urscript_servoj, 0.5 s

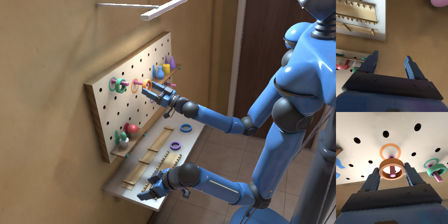R joints -31 22 99 -76 -30 62, 685 22 394, 94 0 34, 0 100 0, 68. L joints 35 3 127 26 -86 -26, 516 398 178, 76 0 -64, 0 100 0, 73. Torso joints 643. Base. Camera 143 951 949, 36 -76 -54, -91 -41 -5
servoj([-0.5412, 0.3861, 1.7271, -1.3293, -0.5244, 1.0860]) # right
rq_move(70) # right
servoj([0.6035, 0.0502, 2.2169, 0.4523, -1.5023, -0.4532]) # left
rq_move(57) # left
set_torso([0.643])
set_base([0.000, 0.000, 0.0000])

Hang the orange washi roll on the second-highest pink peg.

servoj([-0.5100, 0.4373, 1.6178, -1.4040, -0.4863, 1.1899]) # right
rq_move(24) # right
servoj([0.6026, 0.0509, 2.2156, 0.4515, -1.5018, -0.4529]) # left
set_base([0.000, 0.000, -0.0001])
